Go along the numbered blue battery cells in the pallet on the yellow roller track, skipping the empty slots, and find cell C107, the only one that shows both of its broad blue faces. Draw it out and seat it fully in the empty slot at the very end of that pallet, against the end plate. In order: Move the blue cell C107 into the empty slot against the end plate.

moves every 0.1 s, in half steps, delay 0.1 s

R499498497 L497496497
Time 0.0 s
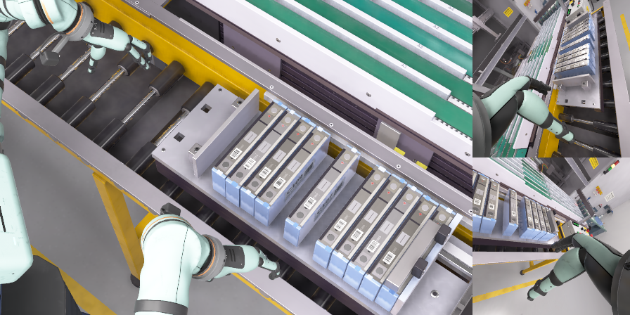C561 R498776351500600500599500513081t513490603i518589604m503590605e460744275 L443768447500600500401500488080t513510603i518411604m503410605e376771481

hold
Le516508502
R497496497
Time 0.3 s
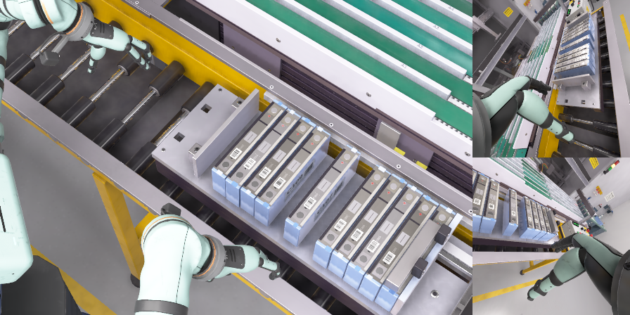C561 R499776351500600500599500513081t513490603i518589604m503590605e460744275 L443768447500600500401500488080t513510603i518411604m503410605e376771481

Le522514504
Le527516503
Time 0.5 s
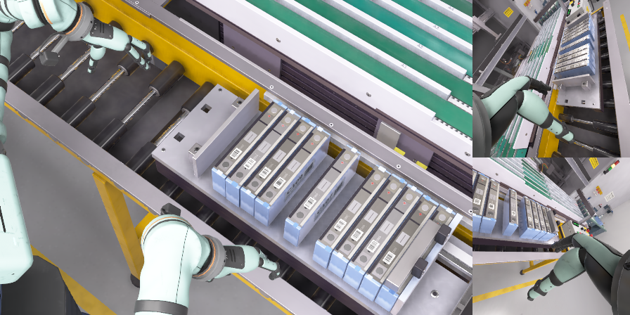C561 R498776351500600500599500513081t513490603i518589604m503590605e460744275 L443768447500600500401500487080t513510603i518411604m503410605e379773481

Le527516503
Le531520502
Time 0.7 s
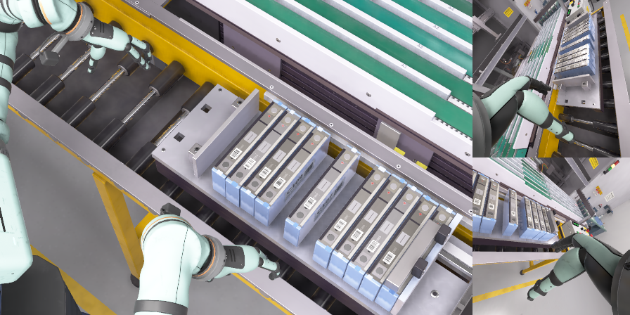C561 R498776351500600500599500513081t513490603i518589604m503590605e460744275 L443768447500600500401500488080t513510603i518411604m503410605e381774482

L499498497t500498501i500502501m500502500e527516501
L516502491500504500500t500493501i500507501m500508500e522504499
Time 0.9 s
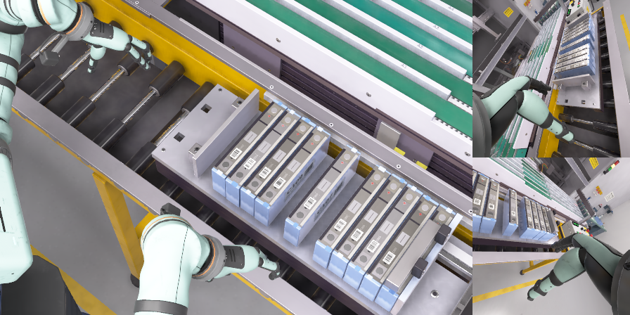C561 R498776351500600500599500513081t513490603i518589604m503590605e460745275 L443768447500600500401500488080t513510603i518411604m503410605e385777482

L536504481500510500500t500489501i500511501m500512500e522492497
L559510470500514500500t500487500i500512500m500512500e530480494
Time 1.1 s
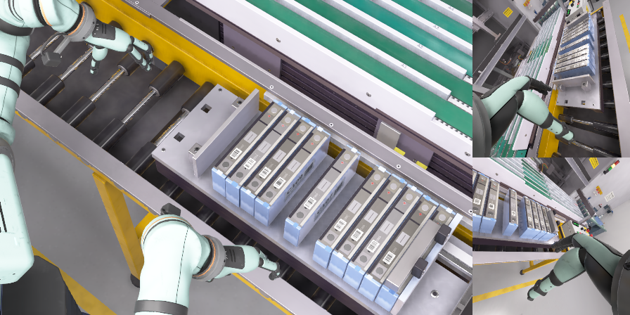C561 R498776351500600500599500513081t513490603i518589604m503590605e460744275 L446769445500600500401500490078t513506604i518416605m503415605e387775481

L582516461501518498500t500488500i500511500m500512500e543480492
L591520460499522497500t500493500i500504500m500503500e568494488
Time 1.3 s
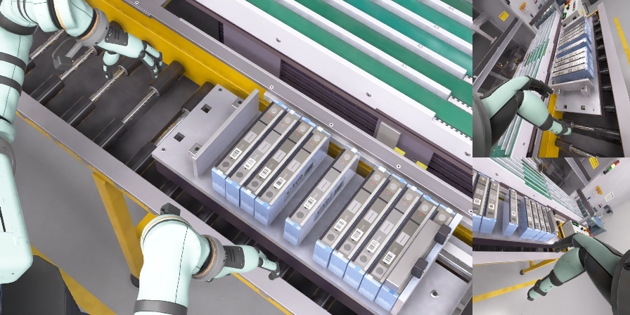C561 R498776351500600500599500513081t513490603i518589604m503590605e460744275 L452770443499600500400499494065t513500605i518422605m503421605e389774481

L593520459499522497500t500497500m500501500e596522485
L594518455499522496500t500496500i500501500m500501500e618542474
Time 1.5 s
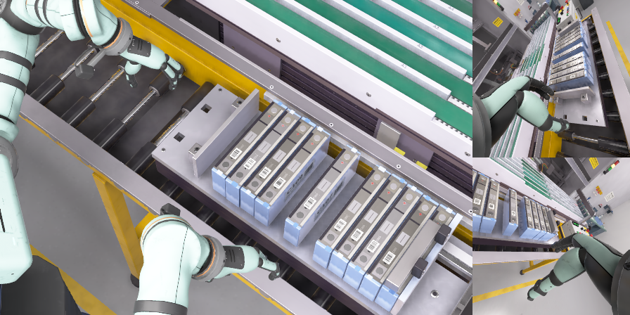C561 R498776351500600500599500513081t513490603i518589604m503590605e460744275 L464773438498600500400498504054t513493604i518427606m503426605e401773479

L595518453499522496500t500485499i500509500m500506500e616550465
L593518454499522497500t500499500i500501500m500502500e607548455
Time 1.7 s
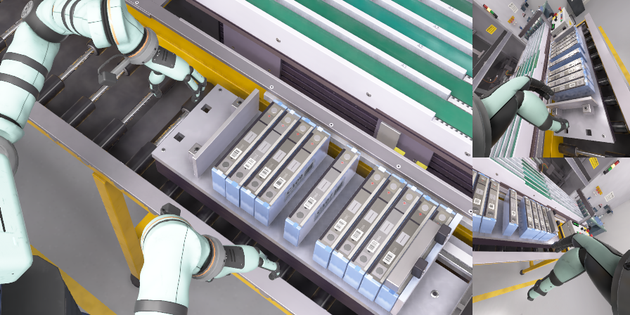C561 R498776351500600500599500513081t513490603i518589604m503590605e460744275 L475776433499600500401499512052t513492604i518427605m503427605e413778475

L592518456501522498500i500501500m500502500e602546445
R496496499 L590520456501522496500i500498500
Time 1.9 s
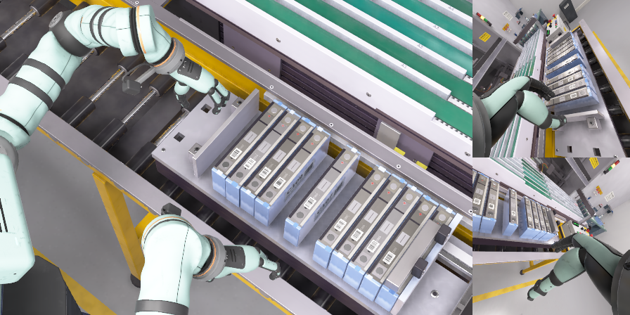C561 R499776351500600500599500513081t513490603i518589604m503590605e460744275 L485778429499600500402499520044t513487604i518431606m504429605e424782470

L592522456499522496500
L594520457499522497500
